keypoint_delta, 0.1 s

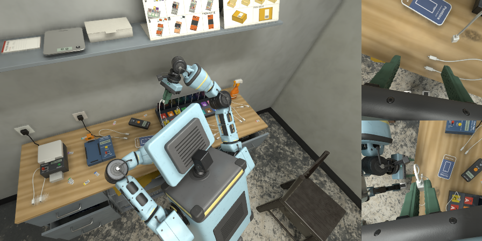R -39 710 692, -30 90 -30, -69 1 72, 10. L -59 1056 572, -30 89 35, 84 7 54, 73. Base. Camera 2036, 5 78 62, 100 -6 0

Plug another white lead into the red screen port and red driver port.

R489500489493500507507500493 L501508501476500500492496480 B500500500
